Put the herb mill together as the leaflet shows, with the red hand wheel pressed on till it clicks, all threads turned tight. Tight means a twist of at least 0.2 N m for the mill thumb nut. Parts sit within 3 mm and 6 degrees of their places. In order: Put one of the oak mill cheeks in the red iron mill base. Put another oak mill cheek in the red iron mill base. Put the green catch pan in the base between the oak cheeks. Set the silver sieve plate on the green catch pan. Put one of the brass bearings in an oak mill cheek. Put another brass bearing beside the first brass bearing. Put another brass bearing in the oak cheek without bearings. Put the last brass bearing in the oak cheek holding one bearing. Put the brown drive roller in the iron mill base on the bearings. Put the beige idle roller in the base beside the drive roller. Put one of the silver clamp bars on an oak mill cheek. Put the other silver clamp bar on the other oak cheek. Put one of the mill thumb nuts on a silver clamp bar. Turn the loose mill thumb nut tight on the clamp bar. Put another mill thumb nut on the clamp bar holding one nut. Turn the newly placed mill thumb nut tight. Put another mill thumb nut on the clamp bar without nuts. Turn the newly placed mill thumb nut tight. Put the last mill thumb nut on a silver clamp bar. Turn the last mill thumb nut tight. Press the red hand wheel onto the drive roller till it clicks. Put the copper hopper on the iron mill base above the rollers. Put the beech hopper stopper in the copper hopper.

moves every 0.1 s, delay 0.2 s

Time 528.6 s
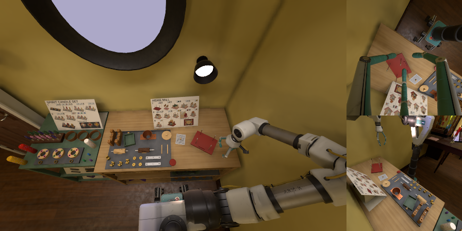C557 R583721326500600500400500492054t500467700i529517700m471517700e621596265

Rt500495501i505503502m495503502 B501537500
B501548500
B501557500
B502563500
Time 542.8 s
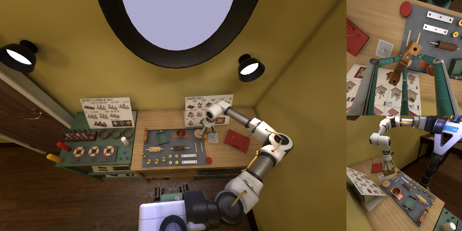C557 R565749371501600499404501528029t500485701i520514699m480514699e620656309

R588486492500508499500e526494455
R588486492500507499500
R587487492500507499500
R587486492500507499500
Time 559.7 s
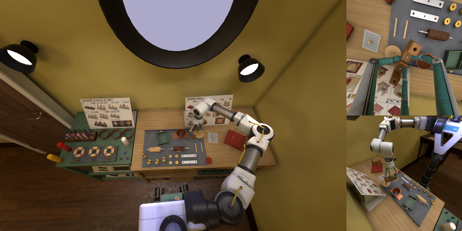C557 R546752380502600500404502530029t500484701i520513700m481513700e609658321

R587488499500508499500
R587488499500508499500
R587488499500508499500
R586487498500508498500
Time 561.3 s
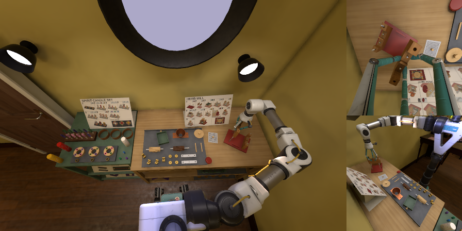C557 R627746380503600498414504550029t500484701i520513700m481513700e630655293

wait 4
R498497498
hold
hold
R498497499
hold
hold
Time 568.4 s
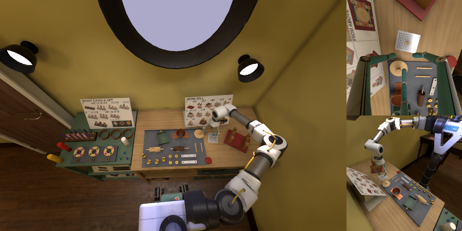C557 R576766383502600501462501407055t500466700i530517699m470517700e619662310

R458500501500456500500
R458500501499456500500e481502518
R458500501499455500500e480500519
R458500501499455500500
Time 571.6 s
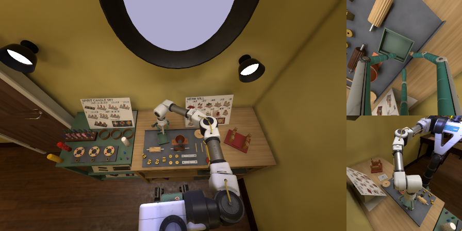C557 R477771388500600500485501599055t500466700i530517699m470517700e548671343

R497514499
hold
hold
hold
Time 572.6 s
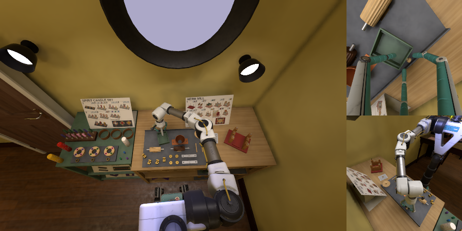C557 R473779389500600500475500597056t500466700i530517699m470517700e543676342

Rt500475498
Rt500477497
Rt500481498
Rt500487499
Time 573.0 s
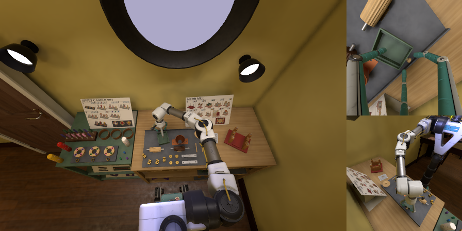C557 R473779389500600500475500597084t500429700i532519699m468519700e543676342

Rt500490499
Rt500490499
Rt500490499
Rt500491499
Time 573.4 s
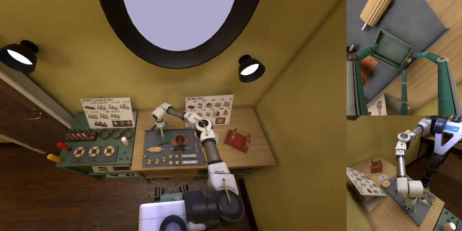C557 R473779389500600500475500597096t500411698i532519699m468519700e543676342

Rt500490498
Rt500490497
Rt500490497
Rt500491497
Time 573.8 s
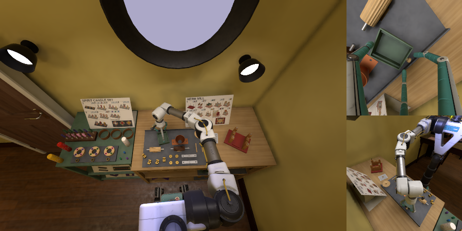C557 R473779389500600500475500597105t500398696i532519699m468519700e543676342

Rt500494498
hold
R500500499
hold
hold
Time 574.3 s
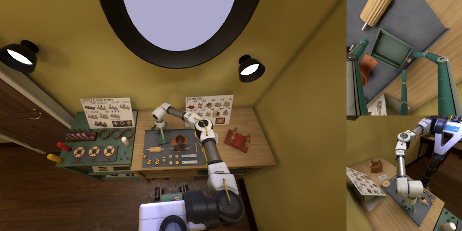C557 R473779389500600500475500597113t500386692i532519699m468519700e543676342

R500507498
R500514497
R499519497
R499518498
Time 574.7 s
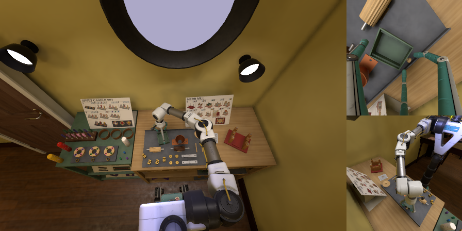C557 R473780389500600500475500597113t500386692i532519699m468519700e543677341

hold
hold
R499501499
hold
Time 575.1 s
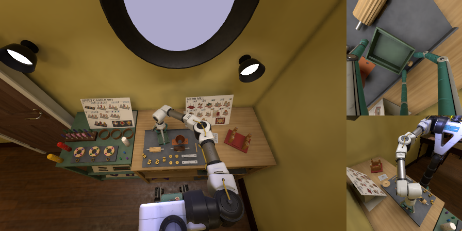C557 R473785388500600500475500597113t500386692i532519699m468519700e541680340

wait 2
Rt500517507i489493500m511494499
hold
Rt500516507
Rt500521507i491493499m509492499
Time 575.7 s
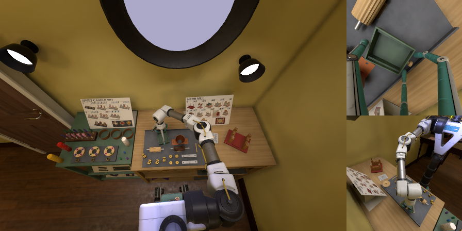C557 R473785388500600500475500597108t500390694i531518699m469518700e541680340

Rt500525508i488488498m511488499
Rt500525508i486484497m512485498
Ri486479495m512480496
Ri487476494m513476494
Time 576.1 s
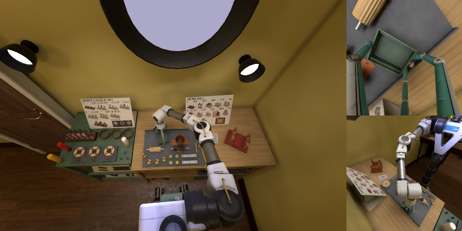C557 R473785388500600500475500597095t500398697i524518701m476518701e541680341

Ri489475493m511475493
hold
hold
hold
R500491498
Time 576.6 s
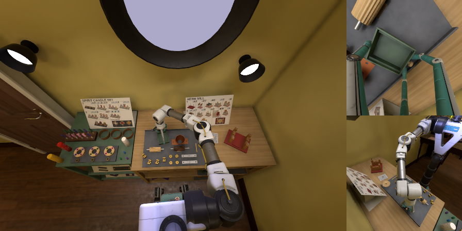C557 R473785389500600500475500597092t500394696i522514701m478514701e541680340

R501481498
R504466498500501501500
R512455499500502501500
R529451498499504500500
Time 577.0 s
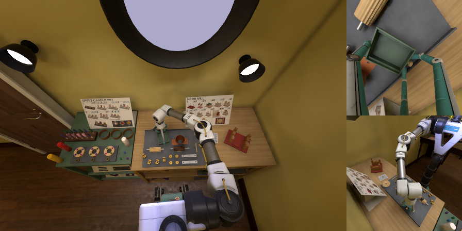C557 R473784388500600500475500597093t500393696i522513701m478513701e542679341

R547452497499506500500
R565463496499509500500
R578474495500510500500e573478493
R585483495499511500500
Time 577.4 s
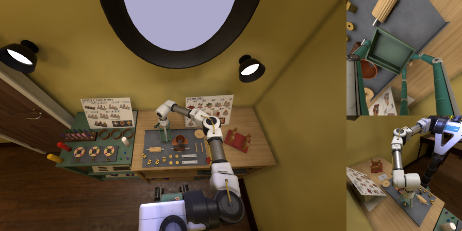C557 R483769388500600501479499598093t500393695i522513701m478513701e553671342

R588487495499512499500
R589490494499512499500
R589490495499512499500
R589490494500512499500
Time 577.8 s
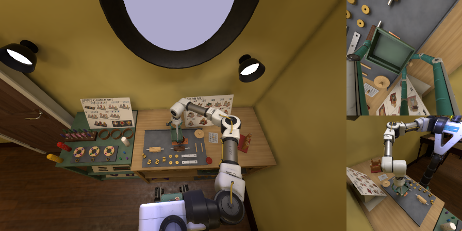C557 R508763387499600501491499600093t500393696i522513701m478513701e576664339

R589490495500512500500
R589490495500512500500
R589490495499512500500e554491461
R589490495499512499500
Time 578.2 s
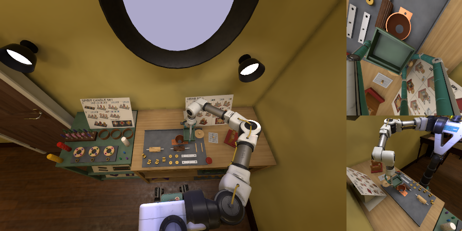C557 R532761386500600501502499600093t500393696i522513701m478513701e597661330

R589490495499512499500
R589490495500512499500
R589490494500512499500
R589489494500512499500
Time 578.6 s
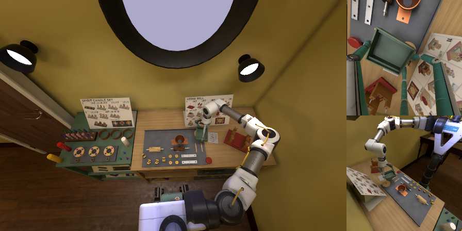C557 R562758385500600500516500599093t500393696i522513701m478513701e612659318

R589489494500512499500
R589490495500512499500e524496467
R589490495500512499500e520497470
R589490495500512500500e516497475
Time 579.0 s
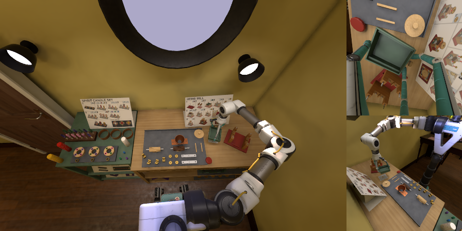C557 R590755384500600500528499596093t500393696i522513701m478513701e623658306

R588489495500512500500
R585490495500511500500
R580491495500510499500
R572494495500509499500
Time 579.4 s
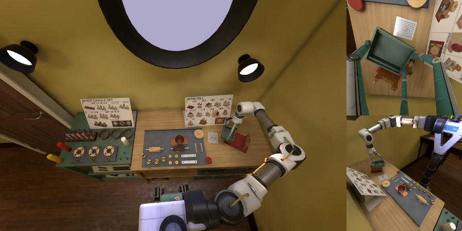C557 R617753383500600500540500591093t500393696i522513701m478513701e628657297

R562498495500507499500
R548508496
R534516497
R519521498
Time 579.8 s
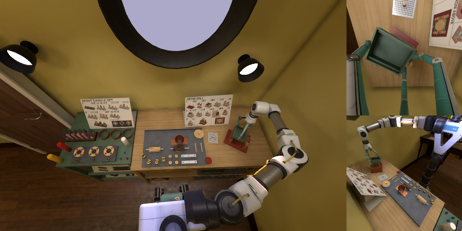C557 R639752382500600500549500587093t500393696i522513701m478513701e630658294

R509520498
R502513498
R500506498
hold
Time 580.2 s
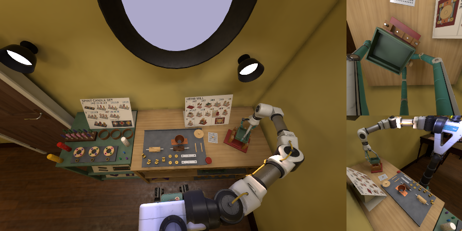C557 R646759381500600500549500587093t500393696i522513701m478513701e628660296

hold
hold
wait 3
R498497498
hold
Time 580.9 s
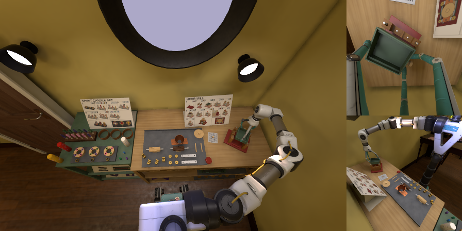C557 R646760381501600500550500587093t500393696i522513701m478513701e628661296

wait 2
R498501500
R498506502
R498515502501501500500
R498523501
R498529499
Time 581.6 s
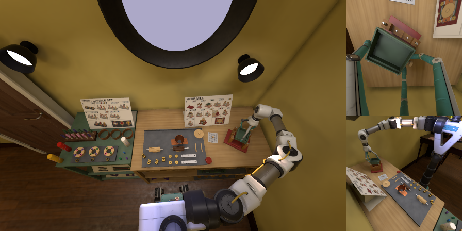C557 R646761382501600500550500587093t500393696i522513701m478513701e628661296

R498531498
R498532498
R498532499
R498530499
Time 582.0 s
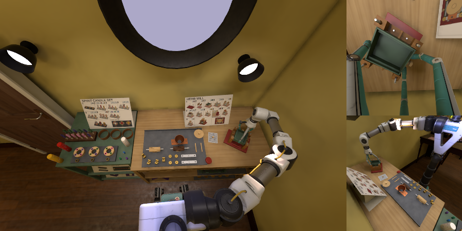C557 R646770382501600501550499586093t500393695i522513701m478513701e626665298

R499526499e488525510
R497520499501499500500e490529505
R498515498e492531501
R499509497500500500500e492525500
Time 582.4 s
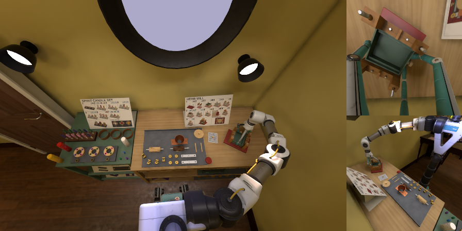C557 R646779382501600501550499586093t500393695i522513701m478513701e624671301

R499504496
hold
hold
hold
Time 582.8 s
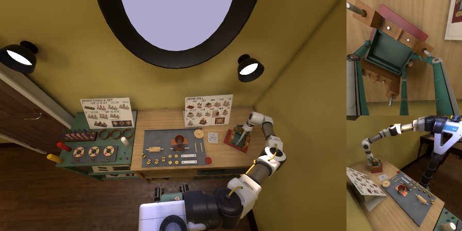C557 R646783382500600501550499587093t500393695i522513701m478513701e622677300

hold
Rt500492496i512507500m488507500
Rt500485493i515508500m485508500
Rt500480490i515509500m485509500
Rt500490494i510507499m490507499
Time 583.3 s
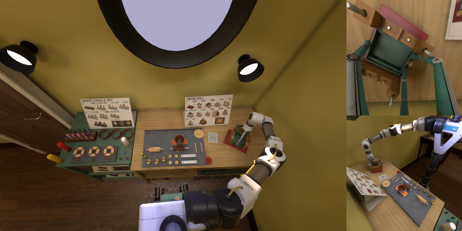C557 R646783382501600501550499587099t500391694i525515700m474514700e622678300

Rt500504502i500500499m500501500
Rt500510505i496498499m504498499
Rt500508505i495497500m505497500
Rt500504502i497498500
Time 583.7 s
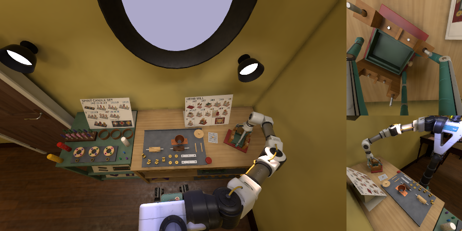C557 R646783382500600501550499587125t500380689i537522700m463522700e622678300

Rm502499500
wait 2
R499487498
R499475498
R499462498
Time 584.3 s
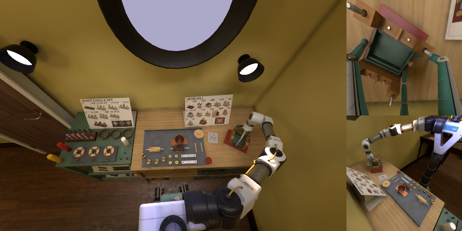C557 R646783382500600501550499587114t500386692i533519700m467519700e622678300

R497455498
R498455498
R498460498
R498471498
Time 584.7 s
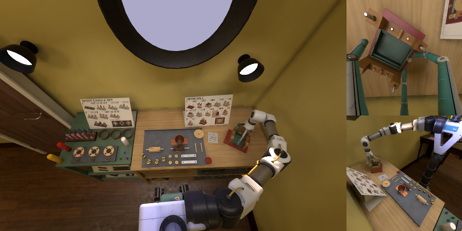C557 R646775382501600501550499587114t500386692i533519700m467519700e625673298

hold
hold
hold
hold
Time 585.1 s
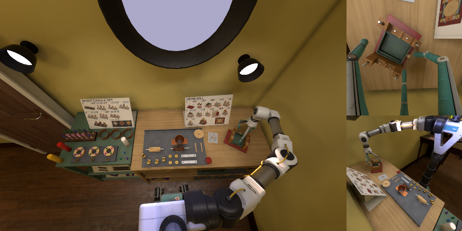C557 R646765382501600501550499587114t500386692i533519700m467519700e627669296

R498490498t500520508i498499500m503498500
R496482498t500526508i493496500m508495500
R488473498500499500500t500525506i490494500m511494500
R476471498t500514501i489494500m511494500
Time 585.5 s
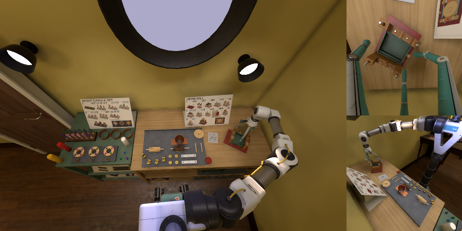C557 R646764382501600501550499587105t500397697i532519700m469518700e627669295

R459482498500497500500t500511500i490494500m505497500
R444497497500497500500t500510500i496497500m505497500
R431512497500496500500t500511500i497498500
R424521497499496501500t500510500
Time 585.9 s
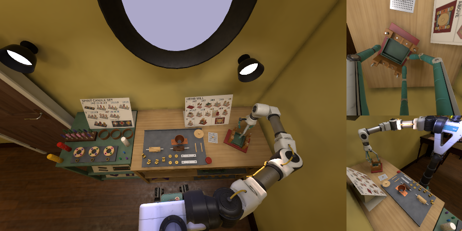C557 R639757382501600501549499587071t500420700i519511700m480512700e629666293

R421525497499496501500t500510500
R421526497499496501500t500510500
R425524497500496501500t500510500
R430524496500496500500t500511500
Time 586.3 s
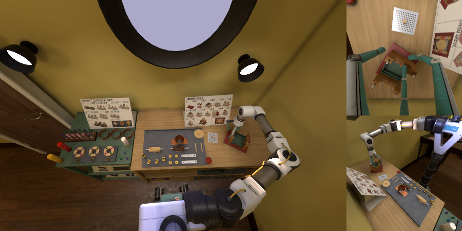C557 R616763382500600500545499589059t500434700i518510700m483510700e628668294

R440525496500496501500t500511500
R451527497t500511500
R465529498500498501500t500511500
R477529498t500512500e489512511
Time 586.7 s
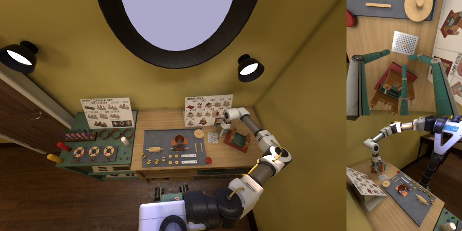C557 R596771381500600500541500591049t500448700i518510700m483510700e625672299

R487526498500499500500t500512500
R493521498t500512500
R496513499t500513500
Rt500513500
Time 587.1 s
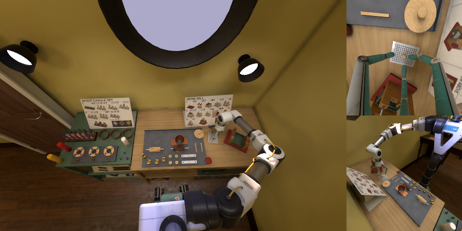C557 R589780381500600500540500592039t500463700i518510700m483510700e621676303

Rt500504499i495497499m504497499
Rt500512496i483490494m517490494
Rt500502500i499500500m500500499
Rt500510498i495497498m506497498
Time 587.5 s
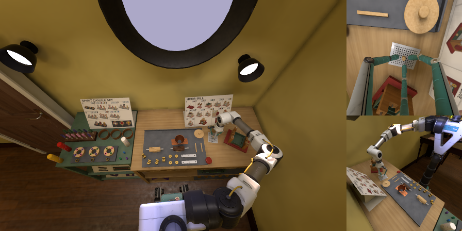C557 R588783381500600500540500592027t500475699i515509699m485509699e620677304

Rt500498502i511506503m489506503
Ri507504502
R500498499
hold
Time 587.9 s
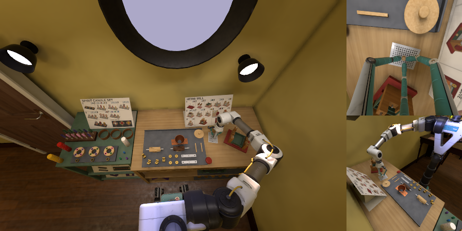C557 R588783381500600500540500592014t500483698i510506697m490506697e620677304

hold
hold
R500507498
R500514498
R500519498
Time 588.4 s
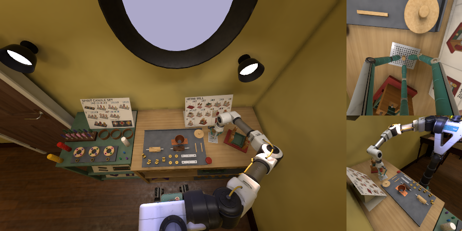C557 R589783381500600500540500592028t500480700i518510700m482510699e620677304

R500517499
R499511499
R499506498
hold
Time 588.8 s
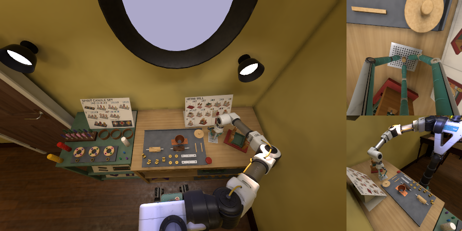C557 R589788381500600500540500592028t500480700i518510700m482510699e619680304

hold
hold
R499498499
Rt500503500i497499500m502499500
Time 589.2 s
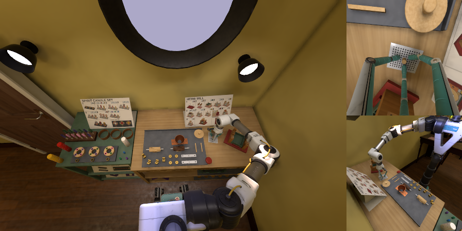C557 R589790381500600500540500592028t500480700i518510700m482510699e619680304

Rt500505500i495497500m504498500
Rt500505500
Rt500505500i495497500m504498500
Rt500505500i495497500m504498500
Rt500505500i495497500
Rt500501500i495497500m503498501
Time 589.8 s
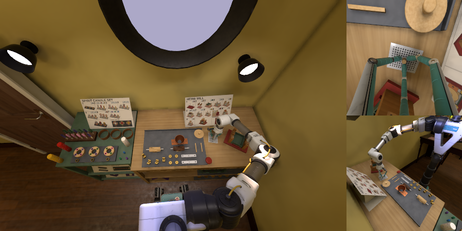C557 R589790381500600500540500592017t500485700i513507700m486508699e619680304

Ri500500499m504498500
Rt500502499i497498499m501500500
Rt500516494i481489491m517491492
Rt500527489i467481483m529483484
Rt500528488i465480481m532481482
Rt500526489
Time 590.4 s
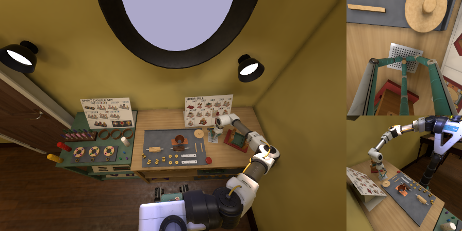C557 R589790381500600500540500592011t500488700i510506700m490506700e619680304

Ri466479481
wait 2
R499490499
R499481499
R499468499501501500500
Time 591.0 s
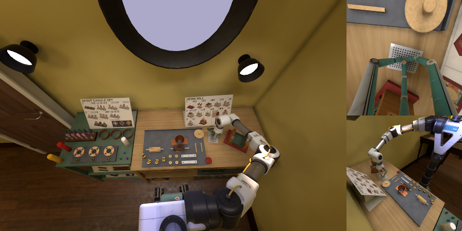C557 R589790381500600500540500592007t500490699i508505699m491506699e619680304

R499457498500503500500
R501445498500506500500
R506435497500508500500
R519432495500510500500
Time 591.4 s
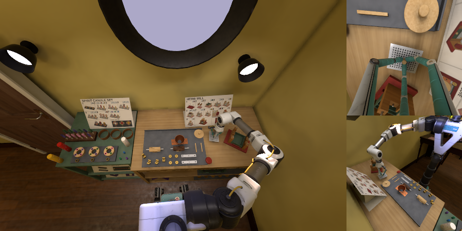C557 R589781381500600501541500591007t500490699i508505699m491506699e621677303

R536435492500512500500
R554447489500513500500
R567460487500513500500
R574472486500513500500
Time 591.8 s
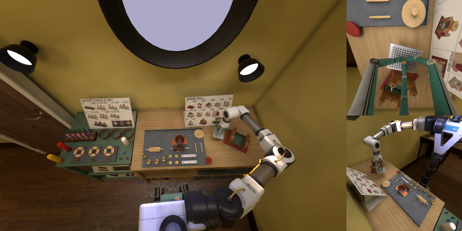C557 R596761379500600501551499586007t500490699i508505699m491506699e626670298

R577478486500512500500
R574482487500512500500
R569488487500511499500
R559499488500510499500
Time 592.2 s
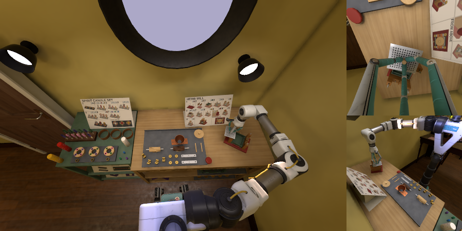C557 R618752376500600501562499579007t500490699i508505699m491506699e632664289

R548511490500508499500i467479482m533482482
R533521493500506499500
R520526496501505499500
R509525497
